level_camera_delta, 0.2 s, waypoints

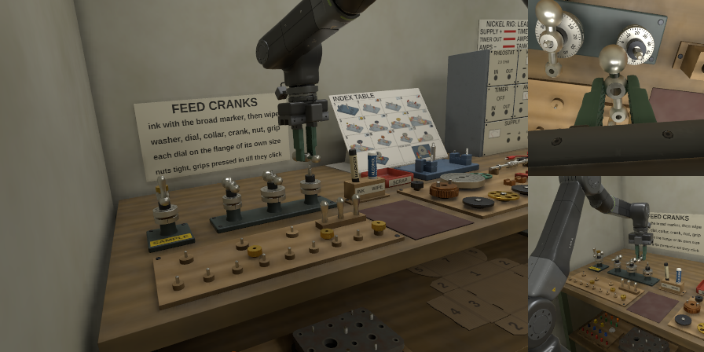R 86 130 746, 0 100 0, 83 0 56, 23. Camera 1129, -2 22 97, 100 8 0

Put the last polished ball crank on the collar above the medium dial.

R509501524500518500494
